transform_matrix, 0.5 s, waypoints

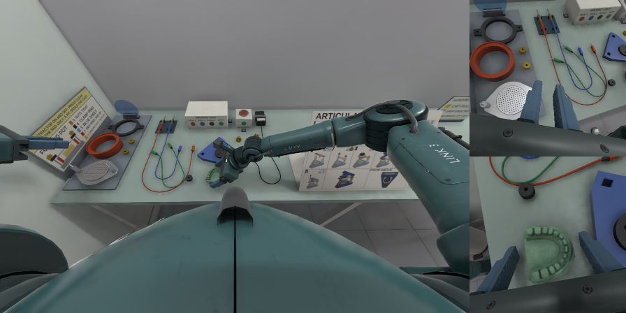R 419 73 26, 6 61 -79, 99 -11 -1, 84. L 392 474 232, 64 -29 -71, -42 -91 0, 17. Base. Head 0 52. Camera 104 0 543, 62 0 -79, 0 -100 0
right matrix: 0.094 0.994 0.063 0.419 0.782 -0.113 0.613 0.073 0.616 -0.009 -0.788 0.026; gripper: 0.084
left matrix: 0.648 -0.419 0.636 0.392 -0.301 -0.908 -0.292 0.474 0.699 -0.002 -0.715 0.232; gripper: 0.017
base: 0.000 0.000 0.000
head: 0.001 0.908

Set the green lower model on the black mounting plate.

right matrix: 0.095 0.993 0.063 0.420 0.782 -0.114 0.613 0.073 0.616 -0.009 -0.788 0.026; gripper: 0.050
